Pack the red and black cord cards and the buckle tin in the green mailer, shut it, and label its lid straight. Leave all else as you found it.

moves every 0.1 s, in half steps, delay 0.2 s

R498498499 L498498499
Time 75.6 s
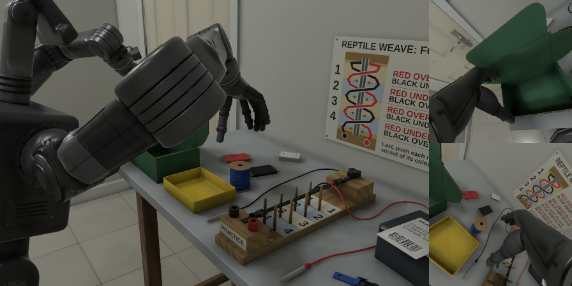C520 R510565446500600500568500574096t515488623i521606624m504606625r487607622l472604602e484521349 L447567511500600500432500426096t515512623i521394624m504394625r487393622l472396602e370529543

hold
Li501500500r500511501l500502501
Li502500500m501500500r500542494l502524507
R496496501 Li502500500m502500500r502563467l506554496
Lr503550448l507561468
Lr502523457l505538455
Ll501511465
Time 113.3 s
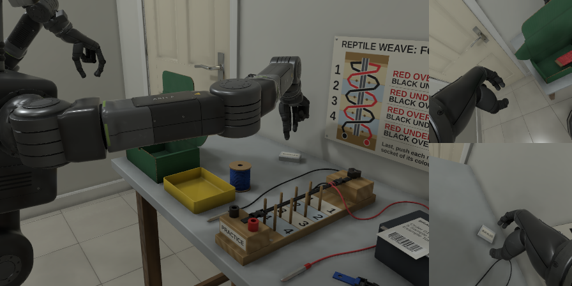C520 R553584504508600497538500592062t515508625i524585626m507585625r490541566l479539559e507542414 L401545534500600500421500439028t515474624i523432625m507431626r490460566l478461560e323543545

R506556524
R506562524
R503560518500498500500
R502550507
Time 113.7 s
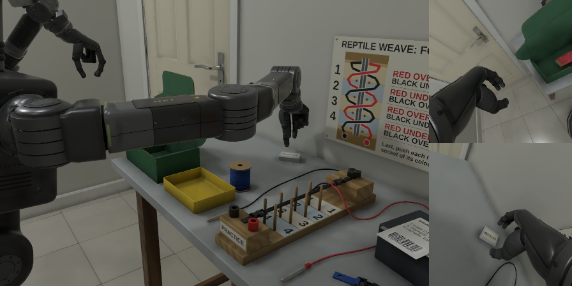C520 R554593508508600497538500592062t515508625i524585626m507585625r490541566l479539559e505546418 L401545534500600500421500439028t515474624i523432625m507431626r490460566l478461560e323543545

R500542500
R499538498
R499524498
hold
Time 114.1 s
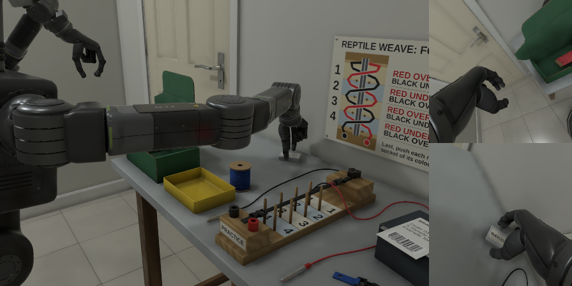C520 R555603510508600497537500593062t515508625i524585626m507585625r490541566l479539559e504552422 L400545534500600500421500439028t515474624i523432625m507431626r490460566l478461560e323543545

hold
Rt500502500i500498500m500497500
Rt500505500i500495500m500495500
Rm500495500
Rt500504500i500495500m500495500
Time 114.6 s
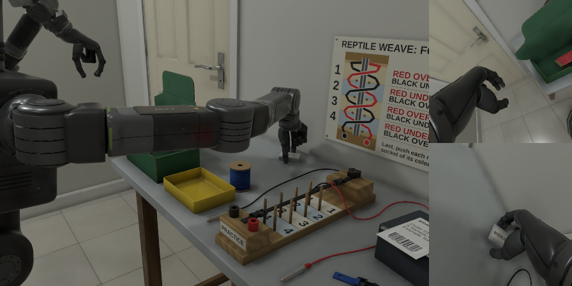C520 R555606510508600497537500593058t515510625i524583626m507582625r490541566l479539559e503553422 L400545534500600500421500439028t515474624i523432625m507431626r490460566l478461560e323543545

Rt500504500i500495500m500495500
Rt500504500i500495500m500495500
Rt500504500i500494500m500495500
Rt500504500i500494500m500495500
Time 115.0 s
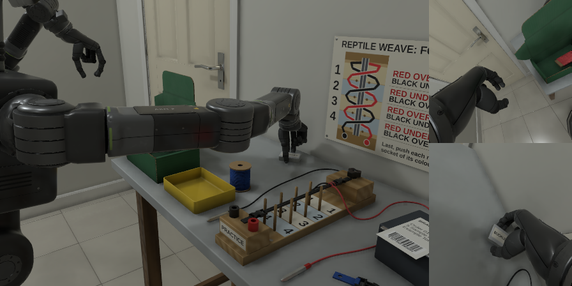C520 R555606510508600497537500593046t515515625i524577626m507576625r490541566l479539559e503553422 L400545534500600500421500439028t515474624i523432625m507431626r490460566l478461560e323543545

Rt500504500i500494500m500495500
Rt500501500i500499500m500499500
Rt500507499i499497499m500498499r500500499l500500499
Rt501513498i499495499m500496498r500500497l500500497
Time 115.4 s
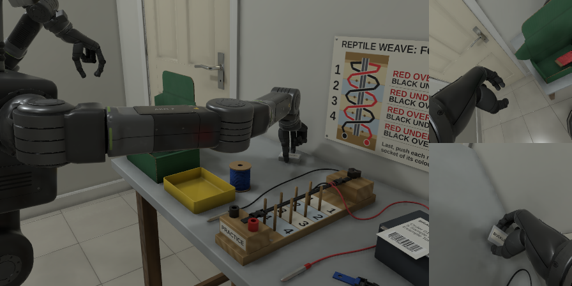C520 R555606510508600497537500593041t515516625i524573626m507573626r490541566l479539559e503553422 L400545534500600500421500439028t515474624i523431625m507431626r490460566l478461560e323543545

Rt501516497i499493499m499494498
Rm499493498r500500497l501500497
Rt501516497i499491498m500492498r500500497
Rt501515497l500500498
Rr500500497l500500498
hold
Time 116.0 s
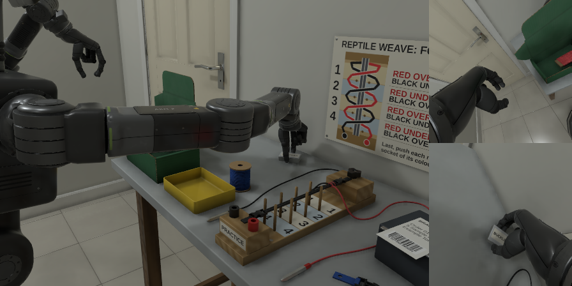C520 R555606510508600497537500593039t515518624i524573626m506573625r490541562l479540556e503553422 L401545534500600500421500439028t515474624i523432625m507431626r490460566l478461560e323543545

R498486499r500501497l500501498
R498466499
R497444497e503468497
R491430493500502500500r499501498l500501499
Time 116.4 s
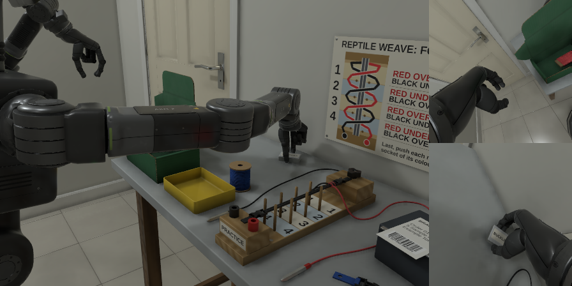C520 R555605510508600497537500593039t515518624i524572625m507572625r491541559l479540553e504553422 L401545534500600500421500439028t515474624i523431625m507431626r490460566l478461560e323543545

R477426485500504500500
R456428473500506500500
R436430461500510500500
R424434453499512502500
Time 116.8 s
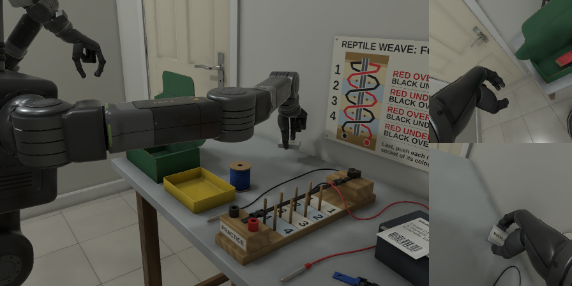C520 R553593509508600497538500592039t515518624i524572625m507572625r490542557l478541552e505546419 L400545534500600500421500439028t515474624i523432625m507431626r490460566l478461560e323543545

R416436451499512502500e510460434
R414436451499512502500e506460441
R416436453500512500500e502460451
R416438451499514502500
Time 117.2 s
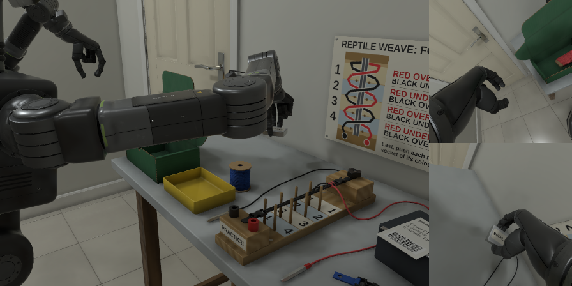C520 R539580501508600496545500589039t515518624i524572625m507572625r490542556l478541551e508539404 L401544534500600500421500439028t515474624i523431625m507431626r490460566l478461560e323543545

R414434451499514502500
R414436451498512501500
R416436453498512501500
R416436453499512502500
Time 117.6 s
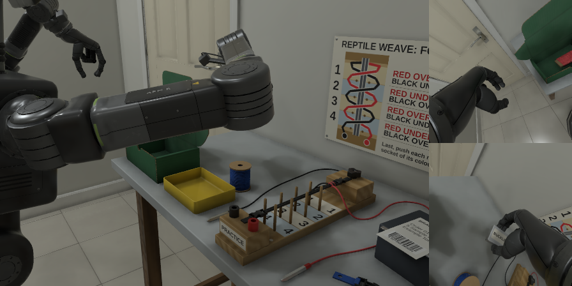C520 R522568492507600496553499585039t515518624i524572625m507572625r490542556l478541551e508532394 L401544534500600500421500439028t515474624i523431625m507431626r490460566l478461560e323543545

R414434453499512502500e490460485
R414434451498512501500e486452490
R414434451498514499500
R414436451498514501500
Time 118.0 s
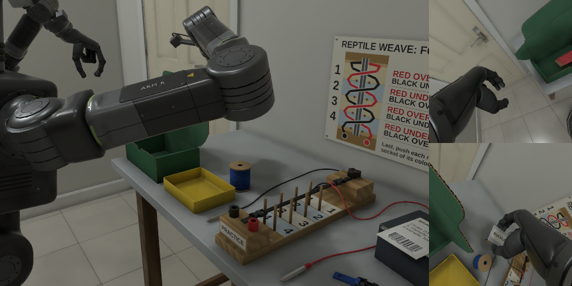C520 R505555482507600496560499580039t515518624i524572625m507572625r490542556l478541551e507525390 L401545534500600500421500439028t515474624i523432625m507431626r490460566l478461560e323543545

R414436453499512502500
R413438455499512502500
R407450467498512501500e473440523
R402468487498514501500e461426535
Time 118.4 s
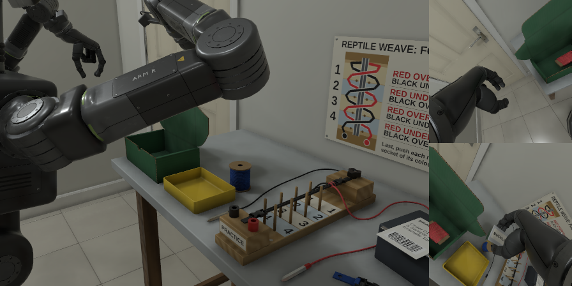C520 R488543473507600495567499574039t515518624i524572625m507572625r490542556l478541551e504516389 L400545534500600500421500439028t515474624i523431625m507431626r490460566l478461560e323543545

R406498515498514501500e458430554
R421530542498512499500
R438554564500510500500
R453568572499508502500
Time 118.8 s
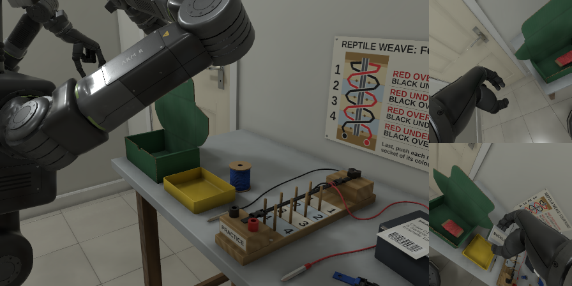C520 R469537470506600494574500567039t515518624i524572625m507572625r490542556l478541551e497503395 L400545534500600500421500439028t515474624i523432625m507431626r490460566l478461560e323543545

R458572575501508502500
R460572574502506501500
R458570573502506501500e463514593
R458570573500506500500
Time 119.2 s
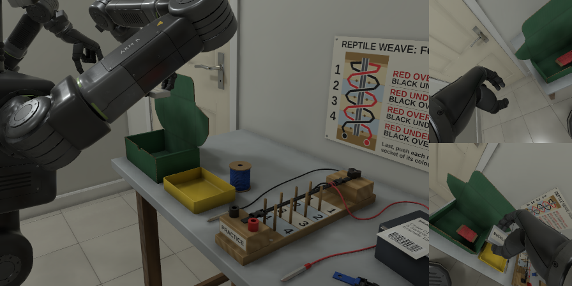C520 R459550484505600493578501562039t515518624i524572625m507572625r490542556l478541551e492502415 L400545535500600500421500439028t515474624i523432625m507431626r490460566l478461560e323543545

R460572574500508500500
R463570573502506501500
R467560564502506501500
R474544547
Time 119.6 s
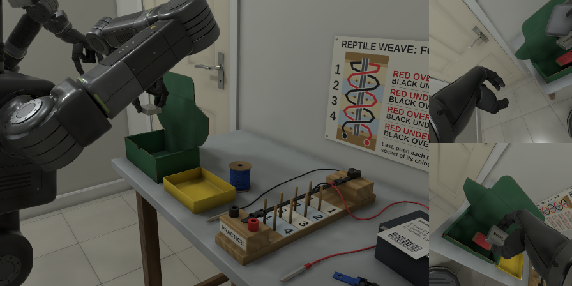C520 R449566502505600492582501558039t515518624i524572625m507572625r490542556l478541551e483508438 L400545534500600500421500439028t515474624i523432625m507431626r490460566l478461560e323543545

R484526527502502499500
R493512510
hold
hold
